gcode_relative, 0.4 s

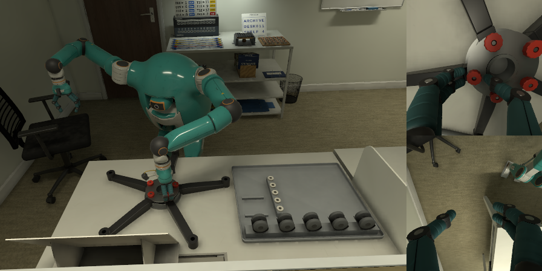R 284 -472 192, 1 0 -100, -35 94 0, 67, tips 0 -43 145, 12 41 147, -12 42 147. L 581 211 62, 1 0 -100, -82 -57 -1, 32, tips 0 25 145, 12 -24 146, -12 -24 146. Base. Camera 1268 613 872, -78 -27 -56, -31 95 -3

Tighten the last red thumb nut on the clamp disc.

T2 G91 G1 X0.8 Y-1.0 Z0.3 A-0.4 B0.2 C46.7 S32.2
